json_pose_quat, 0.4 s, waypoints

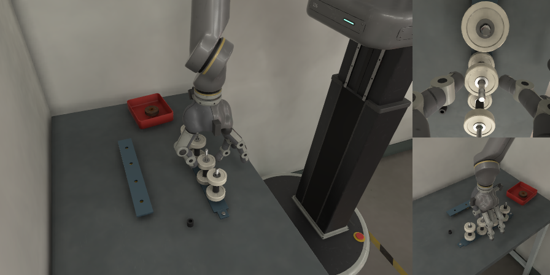R 507 100 85, 0 0 -100, -100 0 0, 46, tips 0 -35 175, 30 95 177, 0 34 178, -30 95 176. Base. Camera 725 641 629, -29 -72 -63, -94 35 2
{"arm": {"position": [0.507, 0.100, 0.085], "rotation": [0.001, 0.706, -0.708, -0.001], "gripper": 0.046, "thumb": [0.000, -0.035, 0.175], "index": [0.030, 0.095, 0.177], "middle": [0.000, 0.034, 0.178], "ring": [-0.030, 0.095, 0.176]}, "base": [0.000, 0.000, 0.000]}

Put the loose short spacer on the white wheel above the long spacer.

{"arm": {"position": [0.508, 0.102, 0.110], "rotation": [0.001, 0.702, -0.712, -0.001], "gripper": 0.057, "thumb": [0.000, -0.042, 0.175], "index": [0.030, 0.113, 0.167], "middle": [0.000, 0.039, 0.178], "ring": [-0.030, 0.114, 0.165]}}
